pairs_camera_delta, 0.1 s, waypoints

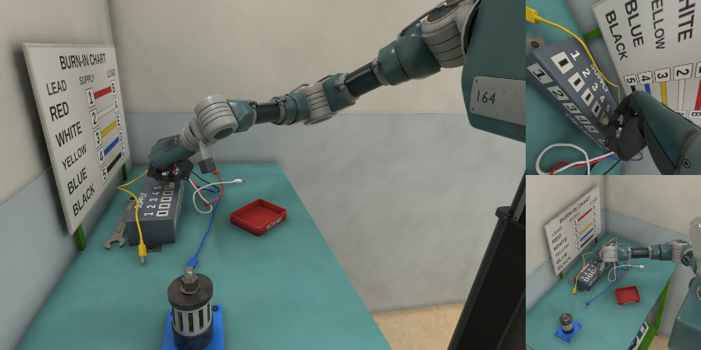R -224 12 727, -15 58 80, -98 1 -19, 4, tips 18 33 107, 18 57 110, 7 45 63, -10 43 56, -22 42 51. Base. Camera 1194, 4 -92 -39

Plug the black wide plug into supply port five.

position x=+0 y=+0 z=+1 rotation rx=+0.3 ry=-0.2 rz=+0.0 grip=-4 thumb thumb_x=+2 thumb_y=+17 thumb_z=-10 index index_x=+4 index_y=-18 index_z=-12 middle middle_x=+0 middle_y=-1 middle_z=+0 ring ring_x=+0 ring_y=-1 ring_z=+0 little little_x=+1 little_y=-1 little_z=+0 | base forward=+0 left=+0 turn_left=+0.1
